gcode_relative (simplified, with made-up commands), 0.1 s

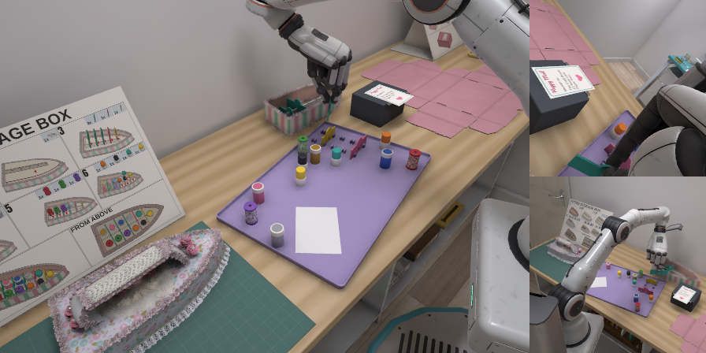R 558 -311 121, -10 0 -99, -99 -9 10, 0, tips 21 56 176, 23 75 178, 9 64 89, -15 60 80, -31 59 73. Base. Camera 327 534 570, 36 -68 -64, -90 -42 -5

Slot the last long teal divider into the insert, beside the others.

G91 G1 X7.2 Y-7.5 Z0.8 A0.2 B0.0 C4.0 S0.0
